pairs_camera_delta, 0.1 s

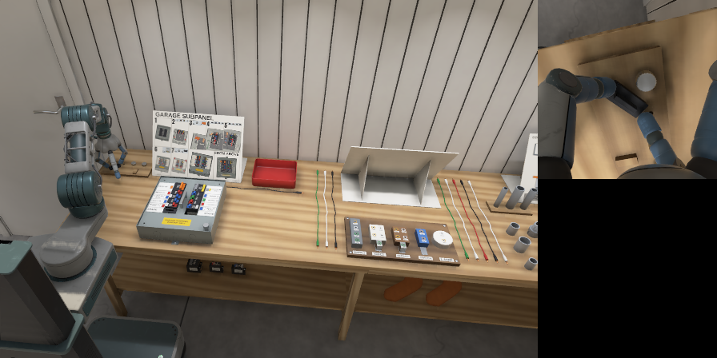R -734 -76 1777, -3 74 68, 89 -29 36, 42, tips 0 -30 157, 124 0 138, 0 31 157, -124 0 138. Base. Camera 1939, 1 -76 -65

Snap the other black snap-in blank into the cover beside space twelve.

position x=+0 y=+4 z=+3 rotation rx=+0.1 ry=-0.1 rz=+0.0 grip=+1 thumb thumb_x=+0 thumb_y=+0 thumb_z=+0 index index_x=+0 index_y=+0 index_z=+0 middle middle_x=+0 middle_y=+0 middle_z=+0 ring ring_x=+0 ring_y=+0 ring_z=+0 | base forward=+0 left=+0 turn_left=+0.0
